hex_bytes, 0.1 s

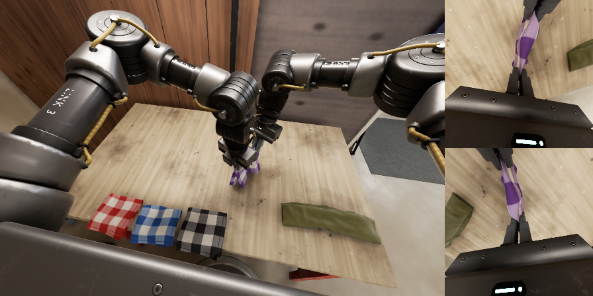R 123 479 393, -11 99 -11, -72 0 69, 6. L 52 478 318, 11 99 11, 73 0 -69, 4. Base. Camera 1449, 0 77 64, 100 0 0

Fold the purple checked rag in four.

8477857E97EF80589DF037BF83D7D77DC7F78B9FFF800800800
